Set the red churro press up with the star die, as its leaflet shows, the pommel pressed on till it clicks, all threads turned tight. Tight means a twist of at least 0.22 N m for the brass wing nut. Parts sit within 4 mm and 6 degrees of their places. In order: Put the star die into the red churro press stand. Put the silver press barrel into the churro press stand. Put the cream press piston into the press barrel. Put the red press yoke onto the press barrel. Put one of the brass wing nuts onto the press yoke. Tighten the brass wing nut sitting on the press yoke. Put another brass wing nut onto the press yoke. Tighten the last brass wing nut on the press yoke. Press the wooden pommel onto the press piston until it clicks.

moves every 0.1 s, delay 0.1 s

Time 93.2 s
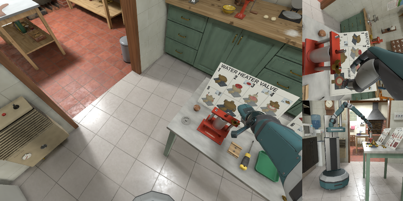C556 R611650321545589501501498600024t515520624i515574626m507544574e554552229 E602556

R499500500i500499500
R493501502500503505500
R487502504500506510500t500501500
R485505505500508511500
R486508504500508510500
R492513502500506507500
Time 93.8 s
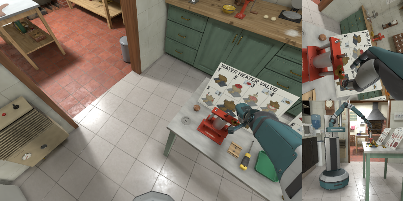C556 R606652322534594498510499600023t515521624i515573626m507544574e553553230 E602556

R499517501
R504516500500501501500
R504513499
R502508499
R500502499500500500500
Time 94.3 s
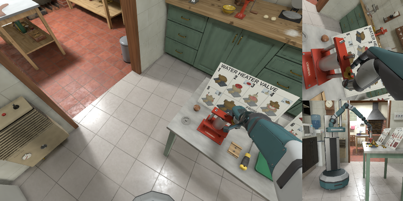C556 R606660322529596496514500599023t515521624i515573626m507544574e555556233 E602556

hold
hold
hold
Rt500504500i500494499
hold
Rt500504500i500494500
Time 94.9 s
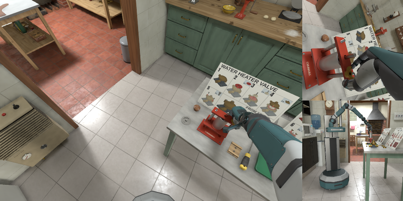C556 R606660322529596496515500599020t515523624i515571625m507544574e555556233 E602556

Rt500503500i500496500
Rt500503500i500496500
Rt500503500i500494500
R501501500t500503500
Rt500504500i501494500
Ri501493499
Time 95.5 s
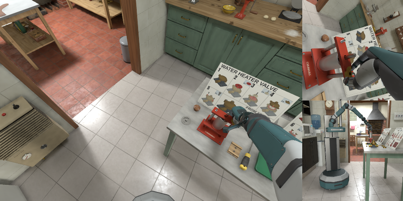C556 R606660323529596496514500599011t515528624i515565626m507544574e555557233 E602556

Rt500498500i501493499
Ri501494500
Rt500501500i500498500
Rt501507499i501495498m500500499
Rt501512498i502491497m500500497
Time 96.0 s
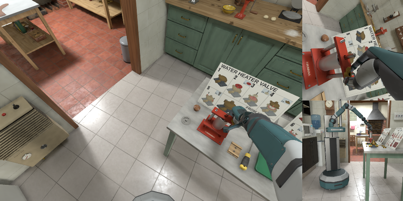C556 R606659323529596496515500599009t515528624i516560626m507544574e555557233 E602556

Rt501512497i502490496
Rm500500497
Ri501490497m500500497
Rm500500497
Rm500500497
